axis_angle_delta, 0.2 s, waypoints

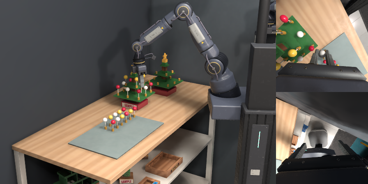R 358 -118 360, 0 0 -100, 0 -100 0, 110. L 85 612 185, -3 -10 -99, -93 -35 6, 23. Base. Camera -2098 464 962, 93 7 -35, 8 -100 0

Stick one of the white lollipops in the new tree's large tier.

right position: 0.0 0.0 0.0; rotation: 0.69 -0.73 -0.01 0.1
left position: 4.1 -4.4 0.6; rotation: -0.09 0.00 -1.00 4.4; gripper: 2.2
